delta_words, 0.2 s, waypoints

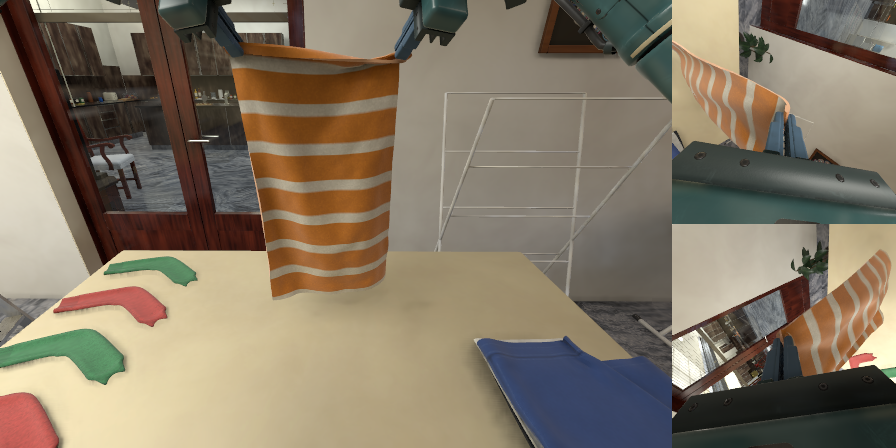R 106 -45 541, -23 57 79, 0 81 -59, 3. L -157 -49 536, 22 56 80, 0 -82 58, 4. Base. Head 0 26. Camera 671, 0 44 90, 100 0 0

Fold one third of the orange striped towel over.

R right 1 down 2 away 8 tipaway 1 close 1 L down 2 away 7 tipaway 1 close 3 E500501
